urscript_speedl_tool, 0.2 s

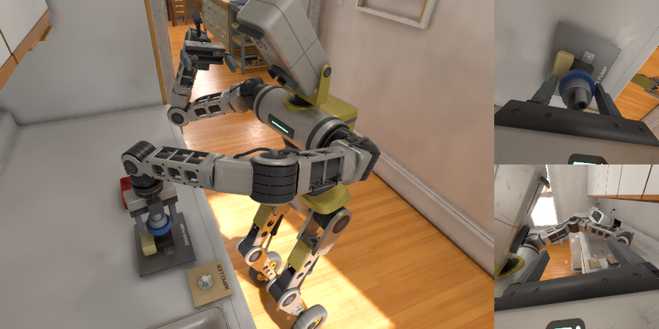R -92 272 776, 32 7 -95, -93 -17 -32, 110. L -223 583 502, 0 100 0, 87 0 50, 69. Base. Camera 665, 0 61 79, 100 -1 0

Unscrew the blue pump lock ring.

speedl(in_tool([0.000, 0.000, 0.000, 0.00, 0.00, 0.00]), a=5) # right
rq_move(0) # right
speedl(in_tool([-0.002, -0.002, 0.004, 0.00, 0.00, 1.92]), a=5) # left
rq_move(96) # left
set_base([0.000, 0.000, 0.00])
